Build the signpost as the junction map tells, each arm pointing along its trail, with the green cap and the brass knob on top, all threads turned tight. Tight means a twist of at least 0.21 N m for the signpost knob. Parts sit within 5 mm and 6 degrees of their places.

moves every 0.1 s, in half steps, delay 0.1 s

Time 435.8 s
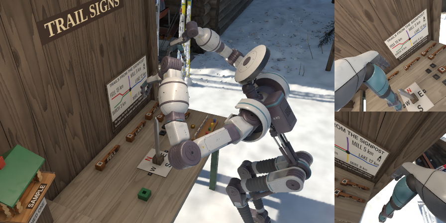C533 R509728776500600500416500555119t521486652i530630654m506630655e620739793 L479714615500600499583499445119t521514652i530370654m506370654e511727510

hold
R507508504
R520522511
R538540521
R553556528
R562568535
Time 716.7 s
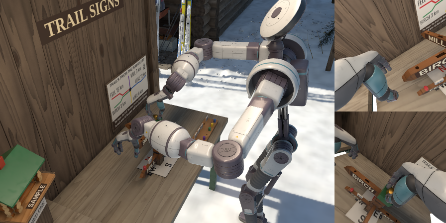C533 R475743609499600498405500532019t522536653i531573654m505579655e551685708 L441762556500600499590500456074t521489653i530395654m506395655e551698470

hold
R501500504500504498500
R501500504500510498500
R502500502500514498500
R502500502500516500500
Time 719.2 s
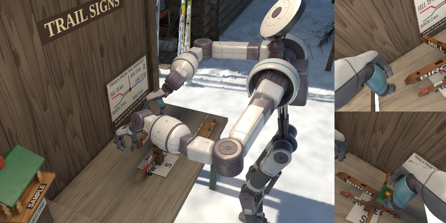C533 R476734611499600498411500545052t521522653i530594655m506594654e550682704 L442746558500600499590500456027t522466653i530419654m506419654e550695469

R527484551e521488552 L510396539t500495499i500503499m500502499
R544500578e533496579 L516404555t501489497i500507498m500504499
R554498594e546496595 L523412571t501487497i500508498m500504499
R558500604e555502601 L532428585t500504501i500497501m500498501
R558500604e561500600 L537444597t499508503
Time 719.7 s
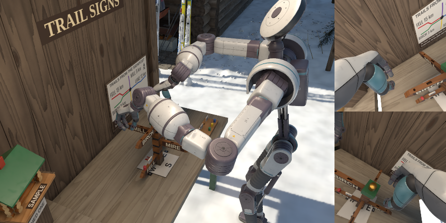C533 R486734629499600498411500545052t521522654i530594655m506594654e559681724 L446725572499600499590500456013t522457651i530425653m506422653e542700477

R559504602e566504597 L545468600
R559508600e571504592 L548486603
R559510600e578504590 L553500602
R559514600e583506587 L557512601
R559518600e588508582 L562524596
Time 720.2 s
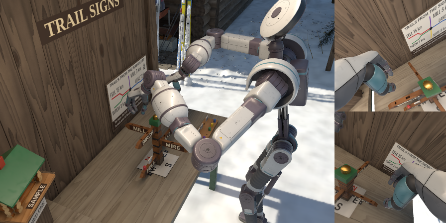C533 R501736655499600498411500545052t521522654i530594655m506594654e578682748 L459722598499600499590500457026t521466654i530419654m506419654e530712492

R560522598e591508578 L563532592
R560526596502500498500e596508573 L564538588
R559532593502498498500e599512568 L565546584500500498500
R557536593e605512563 L566548581
R557546593e608516557 L569556577
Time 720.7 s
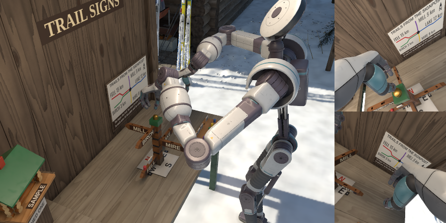C533 R516743680500600499410500545052t521522654i530594655m506594654e603685767 L475732620500600499590500457026t521466654i530419654m506419654e525723506

R556550589e608518549 L569558575
R554554586502500500500e607518543 L570560571
R553562582e605520536 L571562567
R552570577e602522529 L572568562
R549572575500498498500e598520522 L571568559
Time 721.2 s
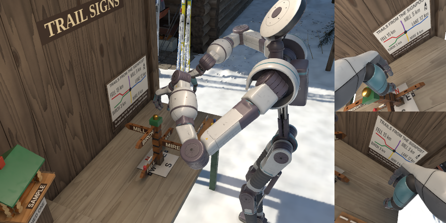C533 R531760704500600499410500544052t521522654i530594655m506594654e630690778 L495749640500600499590500457026t521466654i530419654m506419654e524736520

R547576572e593520517 L571570557
R550580571e590520512 L572574553
R552580569e588518510 L572578551
R552578567502500502500e587512505 L571576549
R555578566e582510502 L572580545
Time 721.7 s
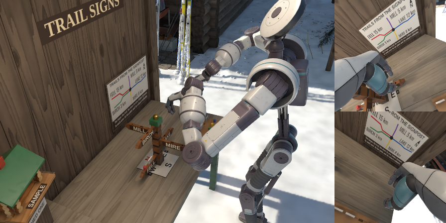C533 R543778720500600500410500543052t521522654i530594655m506594654e653694781 L511767652500600499590500457026t521466654i530419654m506419654e529750532

R551572563 L571580541
R549568556 L572588537
R539554546 L568588534
R529540533 L565590531e538544521
R516522518 L562594526e540540515
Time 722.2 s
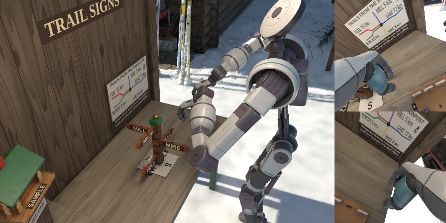C533 R554794734500600500410500543052t521522654i530594655m506594654e668696781 L530791663500600499590500457026t521466654i530419654m506419654e539763539

L556596523e541538511
L545590516e540532505
R498500498 L535584510e535526500
L520564504e526516496
L510546502
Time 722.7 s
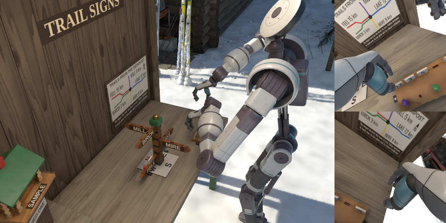C533 R555795734500600500410500543052t521522654i530594655m506594654e669696781 L539811666500600499590500457026t521466654i530419654m506419654e548771541

L504524501
L502510500
hold
hold
L500510500
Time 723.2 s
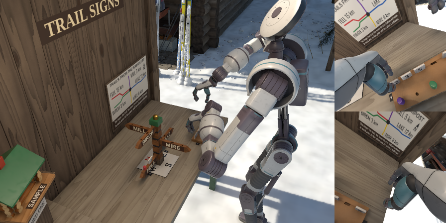C533 R555795734500600500410500543052t521522654i530594655m506594654e669696781 L540813666500600500590500457026t521466654i530419654m506419654e549771540

L500518500
L500526500
L498526500
L500522500
L500516500
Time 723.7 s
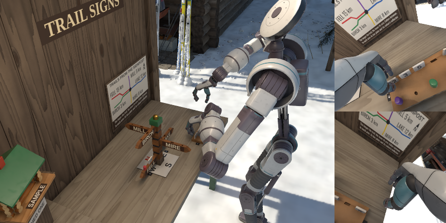C533 R555795734500600500410500543052t521522654i530594655m506594654e669696781 L540819666500600500590500457026t521466654i530419654m506419654e551773540

L500510500
hold
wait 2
Lt500495499i500502500m500503500
Lt500493499i500504500m500504500
Lt500494500m500505500
